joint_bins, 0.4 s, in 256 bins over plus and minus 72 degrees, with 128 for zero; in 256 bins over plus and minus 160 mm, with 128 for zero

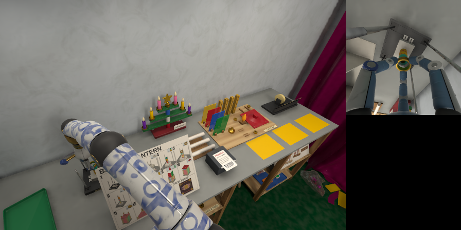R joints -25 65 -2 51 1 64 31, 631 252 128, 0 -2 -100, 99 -13 0, 29, tips 0 -22 146, 20 11 146, -20 11 146. Torso joints 581. Base. Camera 16 113 858, 68 -34 -65, -45 -89 0

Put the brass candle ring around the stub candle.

128 128 128 133 128 122 128 25 128 128 128 128 128 128 128 128 128 128 128 128 128
